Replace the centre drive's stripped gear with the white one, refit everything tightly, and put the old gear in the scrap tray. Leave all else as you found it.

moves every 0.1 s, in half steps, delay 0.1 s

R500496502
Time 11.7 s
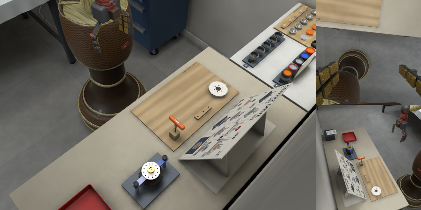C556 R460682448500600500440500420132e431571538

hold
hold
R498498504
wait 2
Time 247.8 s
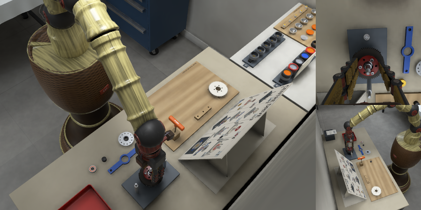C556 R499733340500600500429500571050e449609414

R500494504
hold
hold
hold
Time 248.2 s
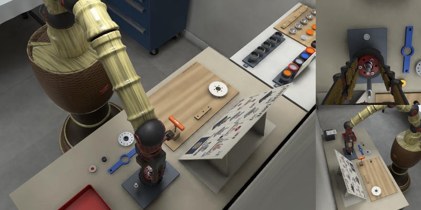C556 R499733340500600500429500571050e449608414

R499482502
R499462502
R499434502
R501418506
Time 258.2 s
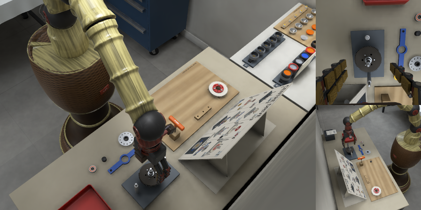C556 R498722339500600500429500571101e447604417

R500496504
R501496506
R501496506
R501496506
hold
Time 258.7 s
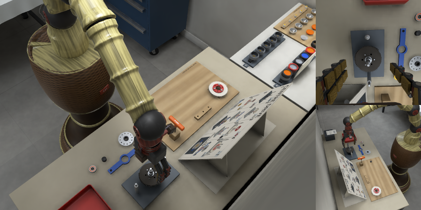C556 R499722339500600500429500571101e447604417

hold
R499510502
R499524502
R498544503
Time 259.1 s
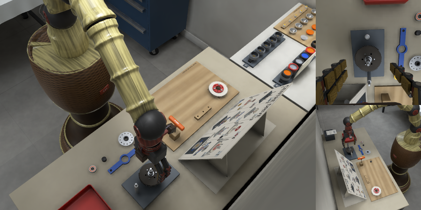C556 R499722340500600500429500571101e448604417

R500550504
R500552504
R498544503
R498534503
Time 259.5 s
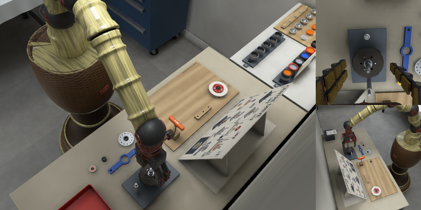C556 R499733340500600500429500571101e449609414

R499520502
R501506503
hold
hold
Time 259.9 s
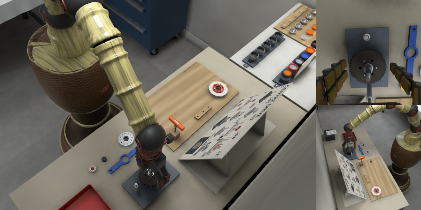C556 R499738340500600500429500571101e450611412

R499496502500500500460
R499498502500500500460
R499498502500500500460
hold
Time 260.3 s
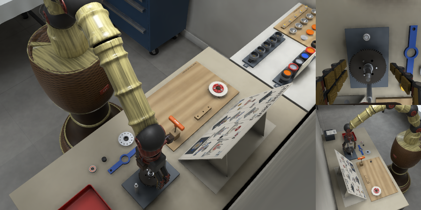C556 R499738340500600500429500571099e450611412

R500496504500500500460
R500494504498500499460
R499496502498500499490
R499496502500500500490
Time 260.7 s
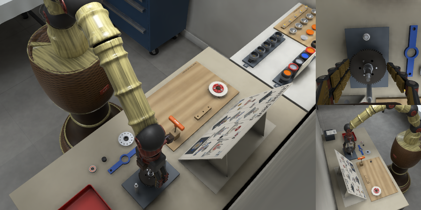C556 R499738340500600500429500571087e450611413

R499496502500500500490
hold
hold
hold
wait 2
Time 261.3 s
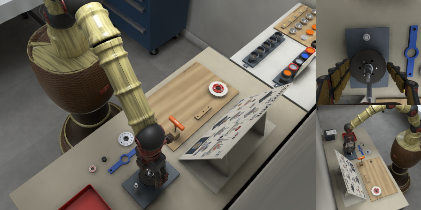C556 R499738339500600500429500571087e450611413

R500480504
R500460504
R501434503
R500418504
R502408513
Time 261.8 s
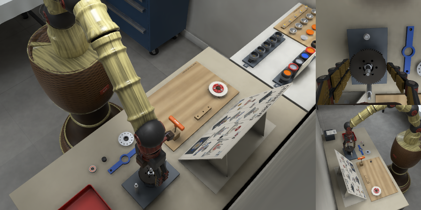C556 R499732340500600499429501571087e449608415

R505412526
R509426557
R516438585
R519448603
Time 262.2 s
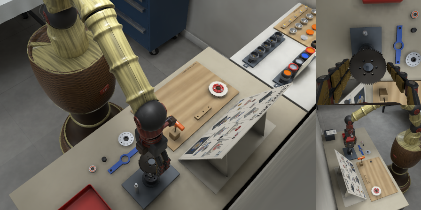C556 R500715345501600499429501571087e446599422

R519450606
R518454605
R518454605
R518456605
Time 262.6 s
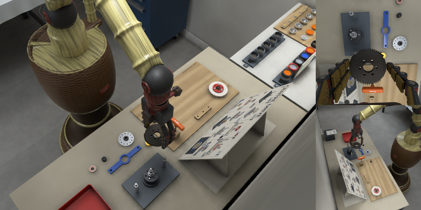C556 R504706366500600499429501571087e443588437

R520458606502502501500
R518472608
R519488610
R518516608503500499500
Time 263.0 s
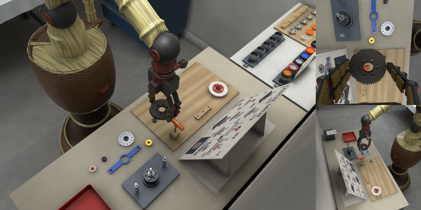C556 R508698390500600498430501571087e439581454

R516540599
R515562587
R512572573
R508572556e534514498
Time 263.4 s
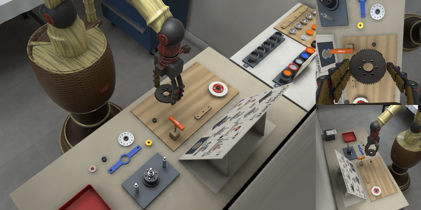C556 R512705407500600499430501571087e440581458

R503566542
R502556527
R499552521
R499546513
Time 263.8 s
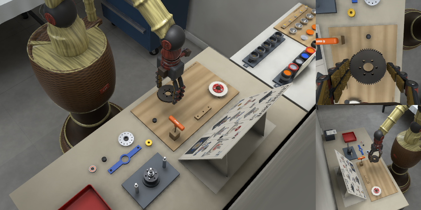C556 R514720417499600500430500571087e445583458

R498544511
R499546506
R498548503
R497548501
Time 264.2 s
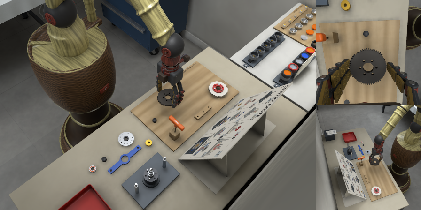C556 R514730419500600500430500571087e450587456

R497548501
R497546501
R497546501
R497546501
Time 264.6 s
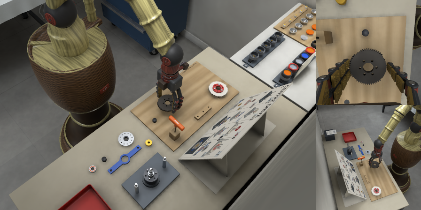C556 R514742419500600500430500571087e457594452

R496544500
R496536500
R496524500
R497510501
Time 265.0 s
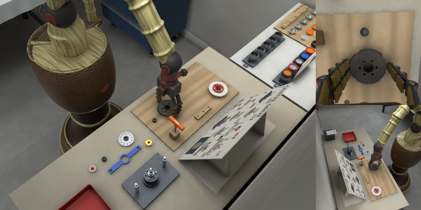C556 R514750419500600500430500571087e460597450

hold
hold
R497500501500500500512
hold
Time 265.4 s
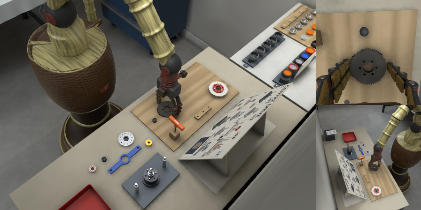C556 R514752419500600500430500571087e461598450

hold
hold
R498496499
hold
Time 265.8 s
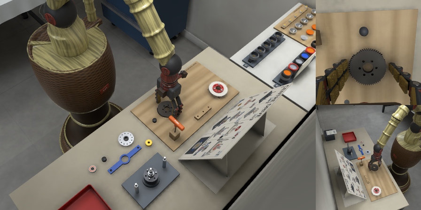C556 R514752419499600500430500571099e461598450

R497486498
R498470499
R503448502
R514430508
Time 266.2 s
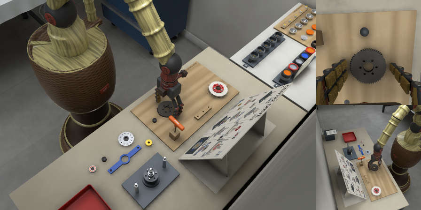C556 R514748419500600500430500571099e459596451

R540434520500500500503
R572458535500500500503
R597484548502500501503
R607494552
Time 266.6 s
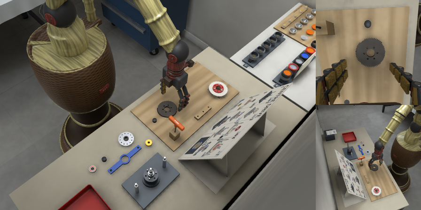C556 R522738423500600499430501571100e459593455

R605494550
R602490551
R602490551
R602492551499502497500
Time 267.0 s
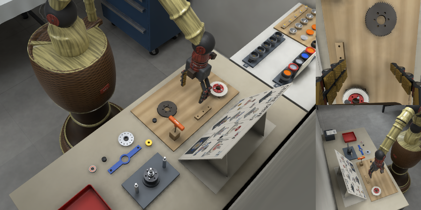C556 R545737433499600500430499571102e471599459

R601494550
R597494548
R579504539
R553524525
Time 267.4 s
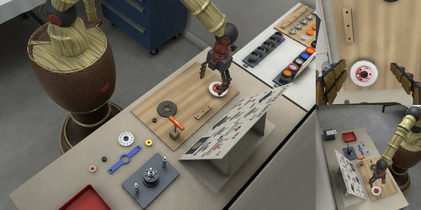C556 R566736443499600499431500572102e483607464

R525536513
R507532504
R498518499
R496506500
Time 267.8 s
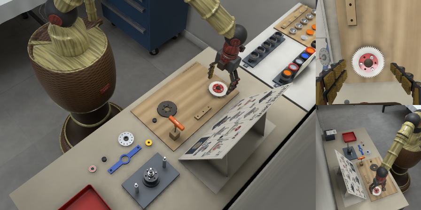C556 R574743447499600499430500572102e489615465

hold
R497496501501500498500
hold
hold
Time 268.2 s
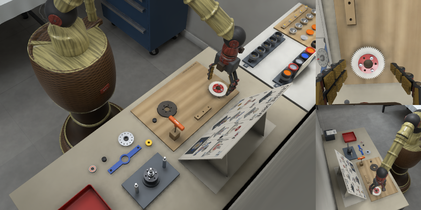C556 R574744447500600500430500572102e489615465

R497512498
R495526497
R495532497
R497522498
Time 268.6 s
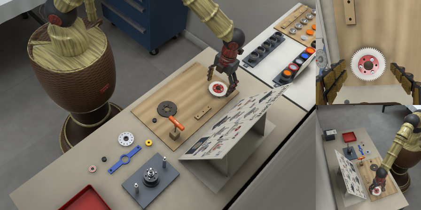C556 R574747447500600500431500572102e490616464

R496512500
hold
hold
R498494499500500500460
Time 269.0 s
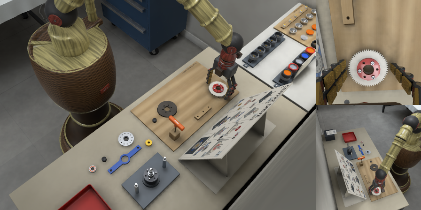C556 R573751447500600500431500572102e491618464

R498496499500500500460
R498496499500500500460
R497496501
hold
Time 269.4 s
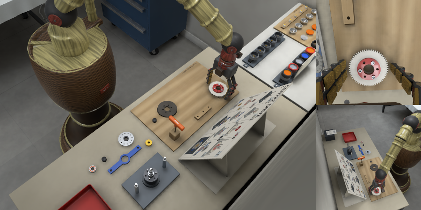C556 R574750446500600500431500572102e491618464

hold
R497496501500500500460
R497496501500500500460
R497496501501500498490
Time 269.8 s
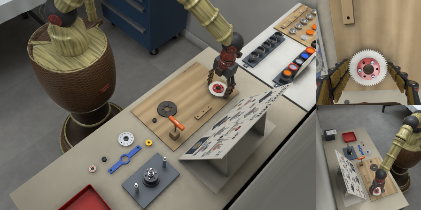C556 R574750447500600500431500572088e491618464

R497496498501500498490
R497496498500500500490
hold
hold
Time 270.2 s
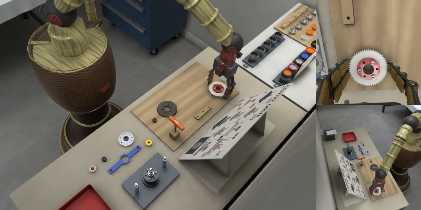C556 R574750446500600500431500572087e491618464

hold
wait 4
R494496499
hold
hold
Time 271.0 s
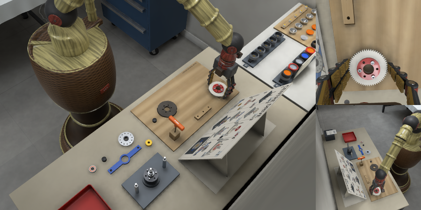C556 R573750446500600500431500572087e491618464

hold
hold
R498480499
R498460499
R498430496
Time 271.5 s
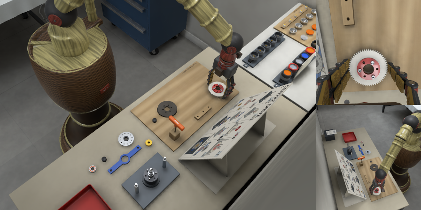C556 R573750446499600500430499572087e491618464

R493412493
R486404484
R477408472500500500500
R467412454
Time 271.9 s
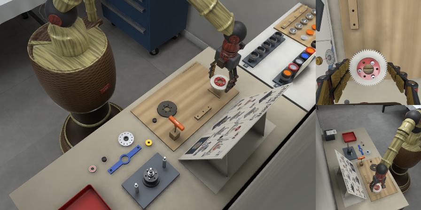C556 R572732444500600500430500572087e483606464

R456416438
R447428425
R441436417
R438444413
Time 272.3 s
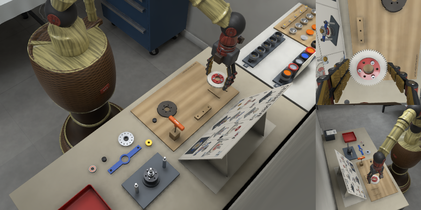C556 R564718434501600500430501572087e475599461

R438444413
R437448412
R436450409
R434458408
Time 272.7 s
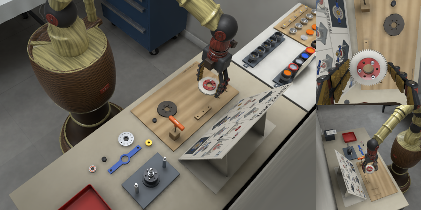C556 R552707416501600500430500572087e465593455

R434464405
R432474404
R430482403
R430494403
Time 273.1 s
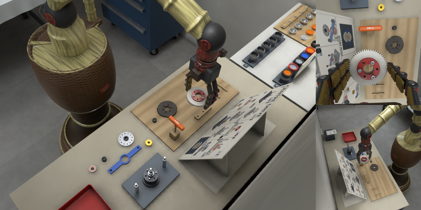C556 R537700395501600501430500572087e456589447

R432500404
R432512404499498502500
R432518404
R433528407
